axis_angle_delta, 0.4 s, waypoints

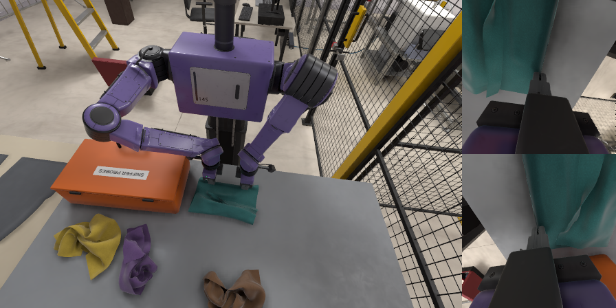R 289 -7 869, 0 0 -100, 100 -1 0, 2. L 292 139 870, 0 0 -100, -100 1 0, 2. Base. Camera 754 105 1657, -62 -5 -78, -13 99 4

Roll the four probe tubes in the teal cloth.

right position: 1.5 0.0 3.4; rotation: 0.59 0.40 0.70 0.7; gripper: 0.0
left position: 1.4 0.0 3.4; rotation: 0.75 0.25 0.61 0.5; gripper: 0.0
base: 0.0 0.0 0.0
